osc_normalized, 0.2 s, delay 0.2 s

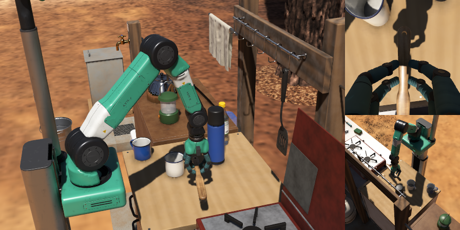R 467 145 113, 1 11 -99, 99 -13 0, 14, tips 19 -12 146, 18 18 146, -18 16 146, -18 -13 146. Camera 89 -1239 1072, 18 88 -45, 97 -23 -5

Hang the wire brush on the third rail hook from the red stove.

[0.028, 0.046, 0.239, 0.028, -0.022, -0.007, 0.99, 0.000, 0.000, 0.000, 0.000, 0.000, 0.000, 0.000, 0.000, 0.000, 0.000, 0.000, 0.000]
